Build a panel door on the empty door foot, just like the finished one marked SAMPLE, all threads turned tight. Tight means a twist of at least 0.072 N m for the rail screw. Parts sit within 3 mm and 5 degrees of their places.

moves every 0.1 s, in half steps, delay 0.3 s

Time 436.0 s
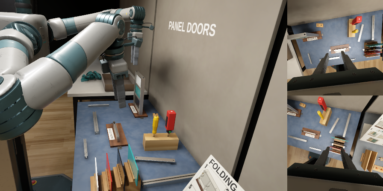C521 R486576417513597520536514408035e436546339 L487564536500600500525500403043e441502608

R580598518492506491500e537570547 L433588575
R582598516492506491500e531566545 L435590576
R579600513493504489500e523564541 L435590576
R580598512496504489500 L435590576500500503500
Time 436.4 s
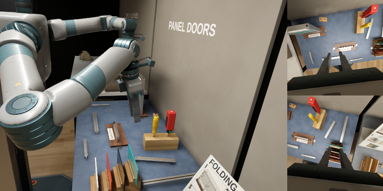C521 R501593421517597515534508406035e443556346 L476580549499600500526500403034e432511622

R578600511497504488500 L436588575
R579600509498506486500 L436588575
R581600508498506486500 L436588575
R579598506501504486500 L435590576500500503500e420544549
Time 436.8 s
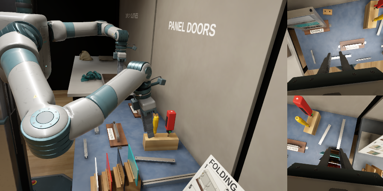C521 R513609423522597512532504405035e445565351 L466594561498600500526500403034e423519631

R580598505502504484500e505556542 L435588576e419540545
R580600505504504485500 L434588578e415534543
R583600504502504484500 L432586576499498502500
R582598503501504486500 L434584578
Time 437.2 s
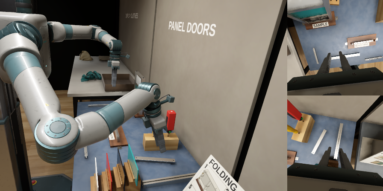C521 R528627425529595511530502405035e447574358 L455610574497600500525501403034e409528641

R574592503500504487500 L432584576499500502500
R566586501501504488500 L432584576500500503500
R546566500500504490500 L432584576
R524546499 L432584576499500502500
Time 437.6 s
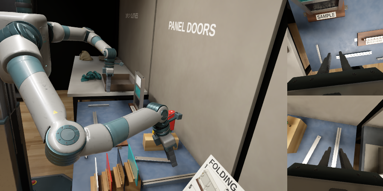C521 R544647426537592511528501404035e449585368 L442628589496600499526500403034e389536649

R508524499500502497500 L432584576499500502500
R502508497 L433584575
L438580569
L449574559
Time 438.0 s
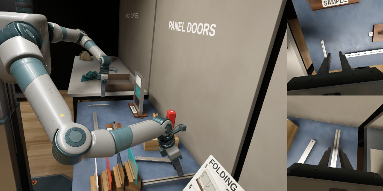C521 R550657426541591511526500403035e451588373 L431641601494600498526500403034e377539652

L465558538
L482542519e504508498
L493522505
hold
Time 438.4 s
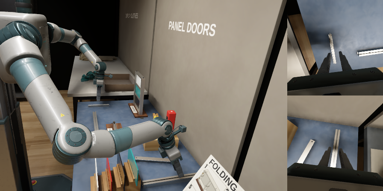C521 R550658426541591511526500403035e451589374 L421656613494600498526500403034e366542653

L498500499
hold
hold
hold
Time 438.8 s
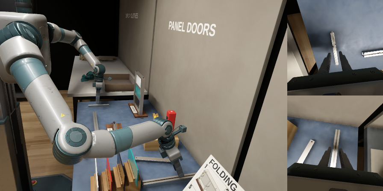C521 R550658426541591511526500403035e451589374 L420660615494600498526500403034e366543653

hold
R500498497
R501498496
hold
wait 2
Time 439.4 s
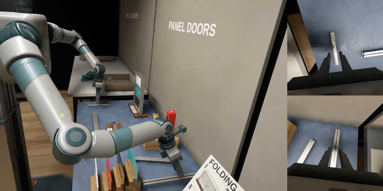C521 R550658426541591511526500403035e451589374 L420660615494600498526500403034e366543653

R503514500
R507528501e503518522
R506538502e505520527 L498498499
R506538502e508510519
R504532501e511498511
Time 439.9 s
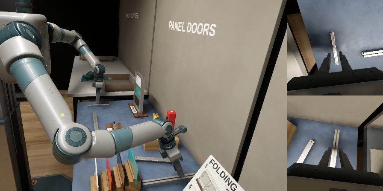C521 R551658426541591511526500403035e451589374 L420660615494600498526500403034e366543653

R504524501e514494508
R503514500
L498498499
R498500499
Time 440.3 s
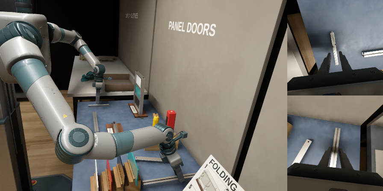C521 R552666426541591511526500403035e452590377 L420660615494600498526500403034e366543653

R498498499500500500466
hold
hold
L498498499
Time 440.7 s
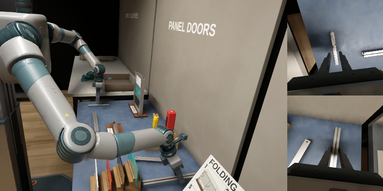C521 R553667426541591511526500403034e452590377 L420660614494600498526500403034e366543653

R497494500
R499472502503502502500
R497446508508506503500
R497414526514512508500
R494396546523516513500
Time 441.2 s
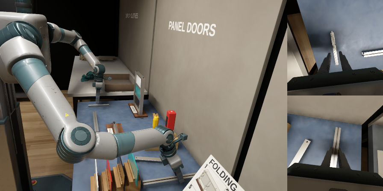C521 R553666427541591511526500403024e452590377 L420660614494600498526500403034e366543653

R494388566528520517500
R492388578529522518500
R490390584530524521500e537486534
R487390584530524521500
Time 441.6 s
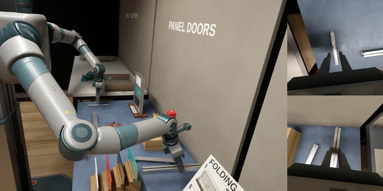C521 R552652432537591517518510402024e454586375 L420660614494600498526500403034e366543653

R484390584528524522500
R482392588527524521500
R478394590527524521500
R472396590525524523500
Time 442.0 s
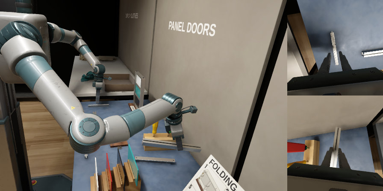C521 R551633446529591528501529404024e460583379 L420660615494600498526500403034e366543653

R465400590526522525500e534490550
R459400590526522525500e532494553
R451406588526522525500
R439412590525522527500
